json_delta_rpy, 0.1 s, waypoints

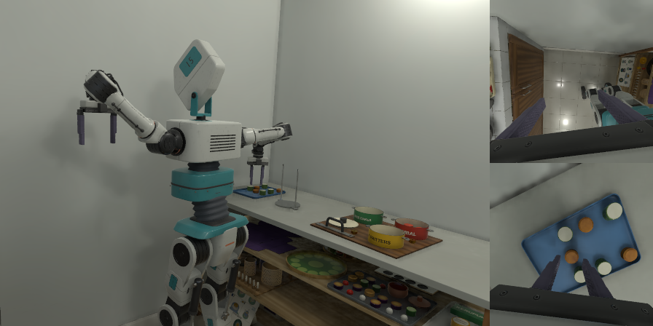R 204 -670 70, 0 0 -100, -70 -71 0, 53. L 330 340 362, 0 0 -100, 0 -100 0, 128. Base. Camera -1035 1160 527, 58 -80 -15, -80 -60 6

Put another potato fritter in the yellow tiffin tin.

{"right": {"position": {"x": 0.0, "y": 0.1, "z": -34.4}, "rotation": {"roll": 0.3, "pitch": 0.3, "yaw": -0.4}}, "left": {"position": {"x": -0.6, "y": -0.1, "z": 0.6}}}
